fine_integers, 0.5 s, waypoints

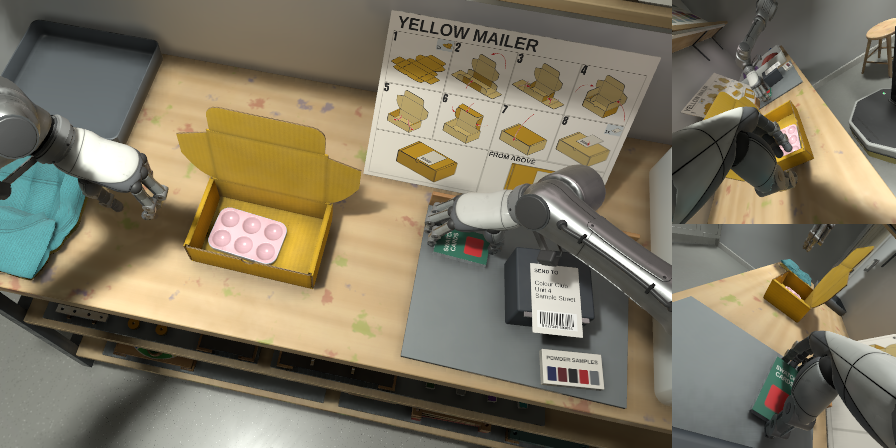R 630 -139 27, 0 0 -100, 6 100 0, 87, tips 10 -1 134, 25 101 136, 6 102 135, -11 101 131. L 510 374 168, 0 0 -100, -17 99 0, 29, tips 15 -28 134, 26 -73 136, 7 -73 135, -10 -44 71. Base. Camera 166 0 969, 43 8 -90, 22 -98 2
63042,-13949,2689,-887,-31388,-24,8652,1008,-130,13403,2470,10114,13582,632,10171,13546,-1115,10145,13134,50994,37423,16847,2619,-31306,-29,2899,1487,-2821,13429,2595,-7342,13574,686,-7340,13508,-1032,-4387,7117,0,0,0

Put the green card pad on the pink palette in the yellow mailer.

62725,-13423,10962,-910,-31420,-9,7195,1008,2568,13405,2383,8610,13673,627,9381,13537,-1116,9744,13128,50995,37402,16858,2620,-31307,-30,2881,1494,-2820,13430,2597,-7339,13576,684,-7343,13505,-1030,-4387,7126,-3,-5,1
